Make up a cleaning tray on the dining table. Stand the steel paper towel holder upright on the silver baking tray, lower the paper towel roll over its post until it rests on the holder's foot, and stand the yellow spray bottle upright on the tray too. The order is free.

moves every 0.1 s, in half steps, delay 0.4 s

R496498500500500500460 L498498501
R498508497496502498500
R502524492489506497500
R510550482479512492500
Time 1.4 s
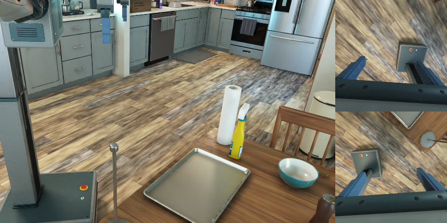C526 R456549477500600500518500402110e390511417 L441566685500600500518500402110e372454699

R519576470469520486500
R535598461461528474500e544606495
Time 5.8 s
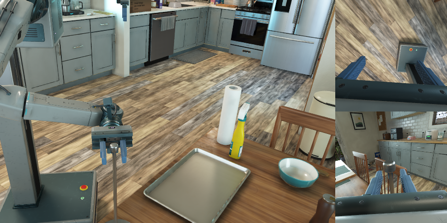C526 R475607396522505403403499478019e380578425 L441566685500600500518500402110e372454698

R497486502
R497474502
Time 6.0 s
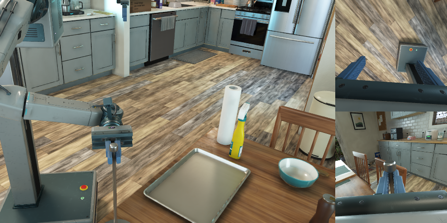C526 R475607397522505403403499478009e380578425 L441566685500600500518500402110e372454698

R498454501
R498438501499500498500
R511436510499496498500
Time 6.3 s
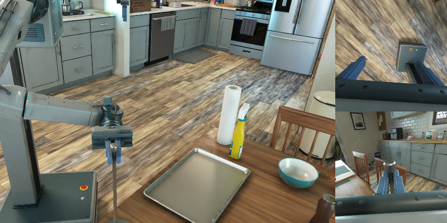C526 R475607397522505403403500478009e380577424 L441566685500600500518500402110e372454698

R528444523499490498500
R555458542499480498500
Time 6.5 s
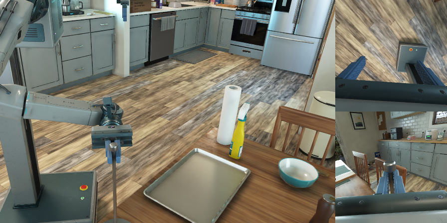C526 R475605397522505403403499478009e381573422 L441566685500600500518500402110e372454698

R581468561499470498500
R601480575499462498500
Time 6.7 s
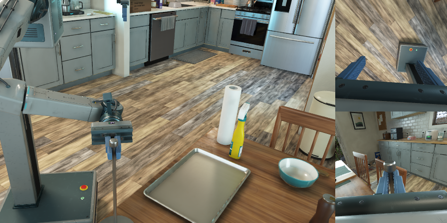C526 R475601396522505403403500477009e383565420 L441566685500600500518500402110e372454698

R614484586500458500500
R618490593500458500500
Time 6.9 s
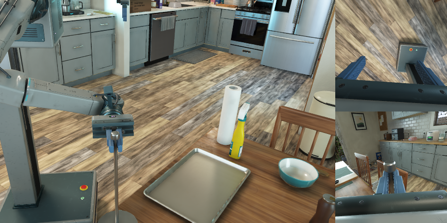C526 R478597398525505403403500475009e385565420 L441566685500600500518500402110e372454698

R618494597500458500500
R614498602497462499500
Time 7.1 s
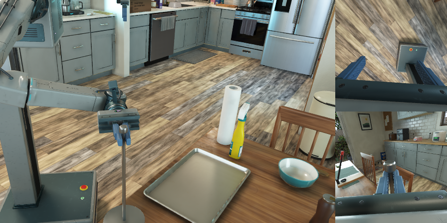C526 R485595403533505406406500467009e385574423 L441566685500600500518500402110e372454698

R611500604497464499500
R607504606499468498500
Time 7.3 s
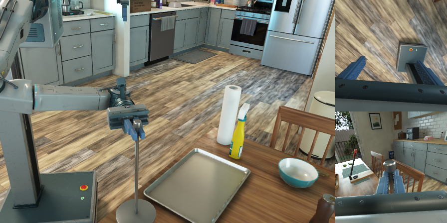C526 R497594412547506412412500453009e387584429 L441566685500600500518500402110e372454698

R606506607499470498500
R602510609499472498500
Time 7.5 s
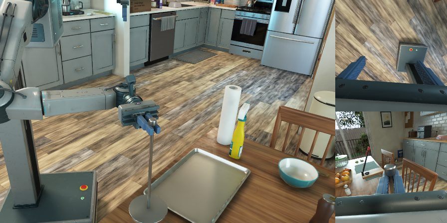C526 R504594418554506416416500446009e390594436 L441566685500600500518500402110e372454698

R600512610500474500500
R594512607500476500500
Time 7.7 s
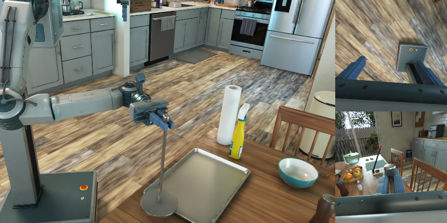C526 R514595426561505421421500438009e395603445 L441566685500600500518500402110e372454698

R585512601500478500500
R567508581499482498500
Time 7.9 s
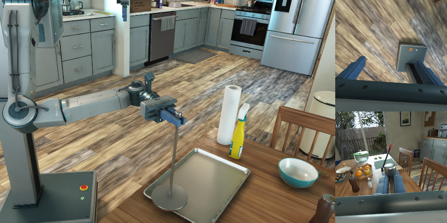C526 R522596434568505426426500432009e400610454 L441566685500600500518500402110e371454698

R549506559499488498500
R528502535500492500500
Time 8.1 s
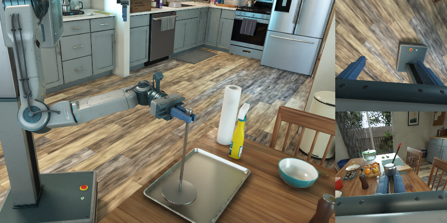C526 R531597443572505431431500427009e406615464 L441566685500600500518500402110e371454698

hold
hold
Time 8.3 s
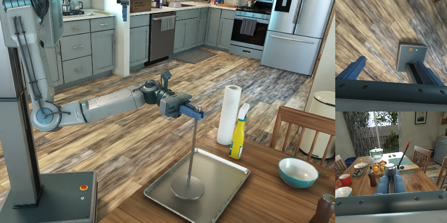C526 R538598451576505436436500424009e410618472 L442566685500600500518500402110e371454698

hold
hold
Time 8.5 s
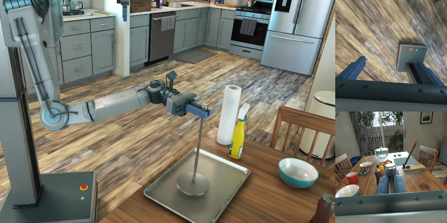C526 R542599456578504438438500421009e412619476 L442566686500600500518500402110e371454699

hold
hold
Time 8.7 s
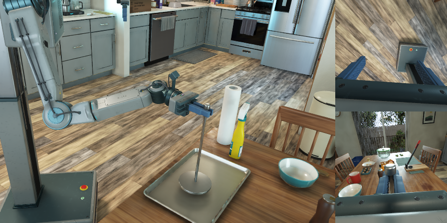C526 R543600457579505439439500421009e413619476 L441566685500600500518500402110e371454699

hold
R494492501
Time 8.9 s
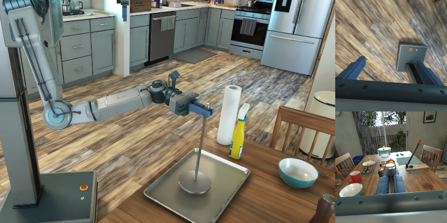C526 R543600457579505439439500421009e413619476 L441566685500600500518500402110e371454699

R494490501
hold
R496492500
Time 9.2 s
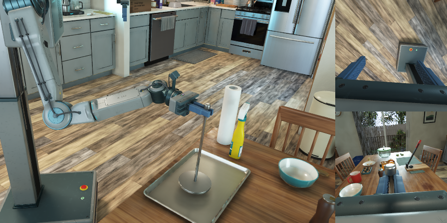C526 R543600457579505439439500421009e413619476 L441566685500600500518500402110e371454699

hold
hold
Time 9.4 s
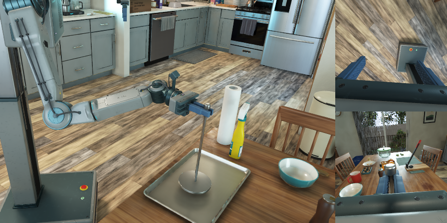C526 R543599457579505439439500421009e412619476 L441566685500600500518500402110e371454699

R497508499
R498518501
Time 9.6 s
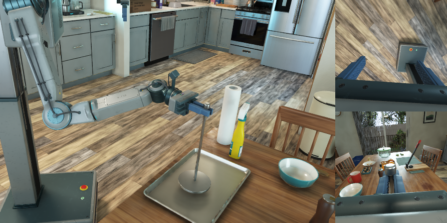C526 R543599457579505439439500421009e412619476 L441566685500600500518500402110e371454699

R498528501
R497526502
R496522500
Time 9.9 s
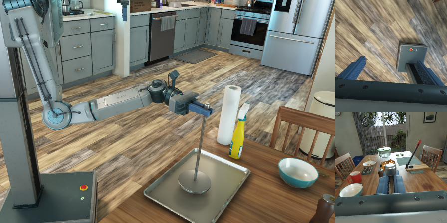C526 R543599457579505439439500421009e412619476 L441566685500600500518500402110e371454699

R496516500500500500523
R497514499
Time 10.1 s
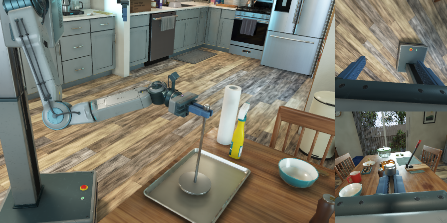C526 R543603457579505439439500421009e412620477 L441566685500600500518500402110e371454699

hold
hold
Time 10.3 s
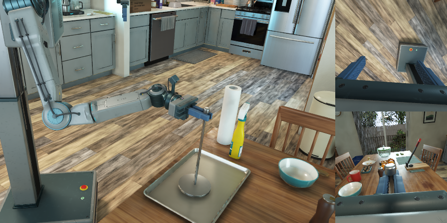C526 R543604457579505439439500421009e411620477 L441566685500600500518500402110e371454699

hold
hold
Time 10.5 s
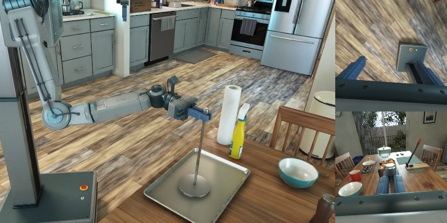C526 R542604458579503439439500420009e411620478 L441566686500600500518500402110e371454699

R494496501502500499537
R481492511
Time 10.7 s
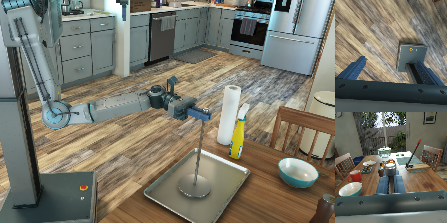C526 R542605458579504439439499421030e411621478 L441566686500600500518500402110e372454699

R467490522
R453486535
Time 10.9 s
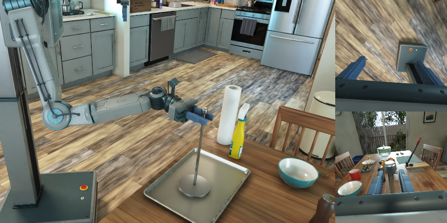C526 R543606457579505439439499421032e411621478 L442566685500600500518500402110e372454698

R443482545
R448482557499496503500
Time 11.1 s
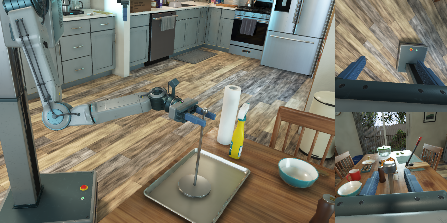C526 R542606458579505439439500421069e411621478 L441566685500600500518500402110e371454699

R459488568501490506500
R488504586503478512500
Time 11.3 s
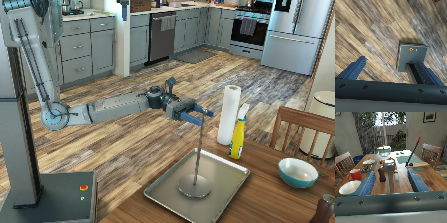C526 R539605460579505439439500421069e408622478 L441566686500600500518500402110e371454699

R516522602506466518531
R547544614506456522500
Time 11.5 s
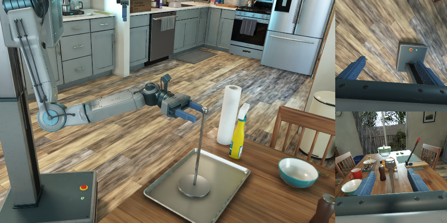C526 R534604465580505440440500420069e405624480 L441566685500600500518500402110e371454699

R566560619508450525500
R579572618509448527500
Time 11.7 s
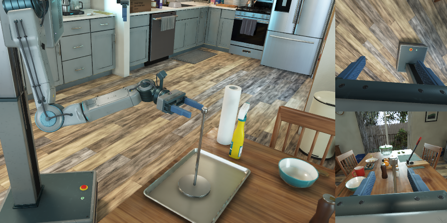C526 R532604471582508443443499418069e402625482 L441566685500600500518500402110e371454699

R584578613509446527500
R585580608508448525500
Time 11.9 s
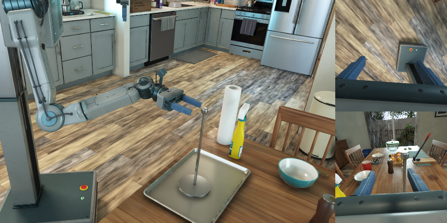C526 R537608483589516456456497410069e403627486 L441566686500600500518500402110e372454698

R581580601508450525500
R573572587509456523500
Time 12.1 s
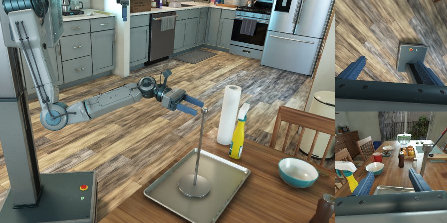C526 R542613490592522467467496406097e406627491 L441566686500600500518500402110e372454698

R561562571507462519500
R546546550505472513500
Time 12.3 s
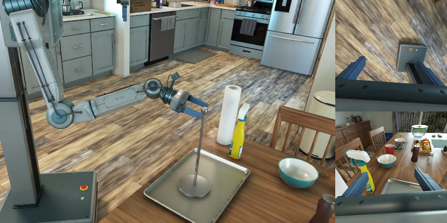C526 R549620499594529481481496402100e411626494 L441566686500600500518500402110e372454698

R529532534503480510500
R516516519
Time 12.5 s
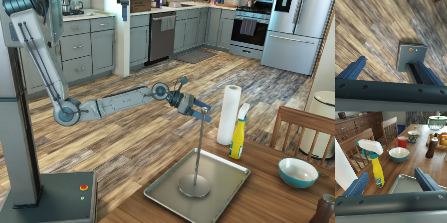C526 R555626507593536494495497400100e416625498 L441566686500600500518500402110e371454699

hold
hold
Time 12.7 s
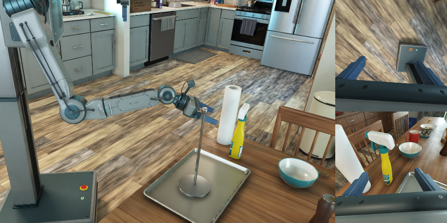C526 R560631512592540503504499400100e420623499 L441566686500600500518500402110e371454699

hold
hold
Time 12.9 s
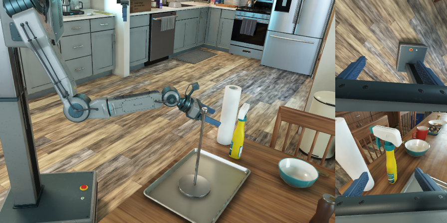C526 R562633514590542507508500400100e422622500 L441566686500600500518500402110e371454699

hold
hold
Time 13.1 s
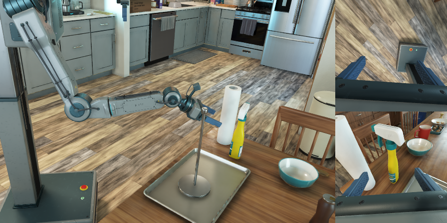C526 R562633515590542508509500400100e423622500 L441566686500600500518500402110e371454699

R500500496
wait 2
R499498498
hold
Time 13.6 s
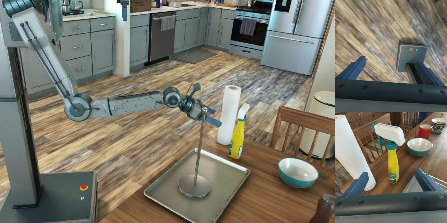C526 R562633515590542508509500400100e423622500 L441566686500600500518500402110e371454699

hold
R513506499
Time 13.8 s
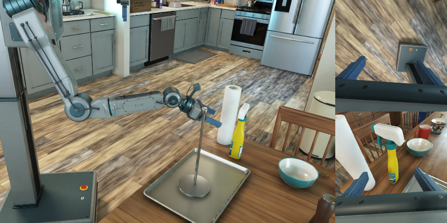C526 R562633514590542508509500400100e423622500 L441566686500600500518500402110e371454699

R534516498
R563530500
R584540501
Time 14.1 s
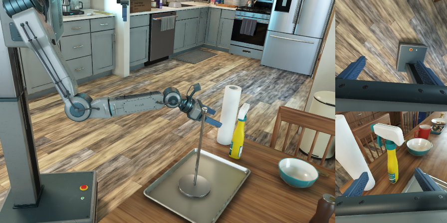C526 R562633514590542508509500400100e423622500 L441566686500600500518500402110e371454699

R593544503
R591544504500498500460
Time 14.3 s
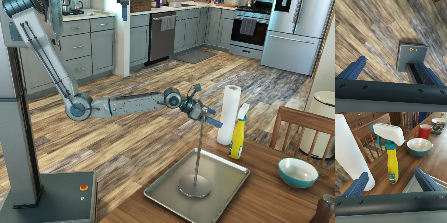C526 R564635514590542508509500400100e425621501 L441566686500600500518500402110e371454699

R575534504500498500460
R560526504500500500460
